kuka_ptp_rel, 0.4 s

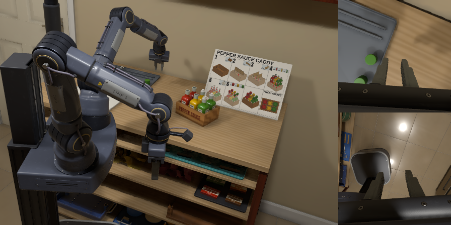R joints -49 2 -61 111 -20 65 -4, 352 -331 241, 0 0 -100, 0 -100 0, 40. L joints 63 34 8 70 -36 44 46, 331 747 118, 3 37 -93, 100 -9 0, 24. Torso joints 585. Base. Camera 353 -1204 962, 3 86 -50, 100 1 7

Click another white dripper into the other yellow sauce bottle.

R: PTP_REL {A1 -0.06, A2 -0.19, A3 0.01, A4 0.08, A5 -0.17, A6 0.03, A7 0.12}
L: PTP_REL {A1 0.09, A2 -0.10, A3 0.03, A4 0.12, A5 0.04, A6 -0.07, A7 -0.05}
SET_base({forward -57.7, left 32.1, turn_left 0.17})
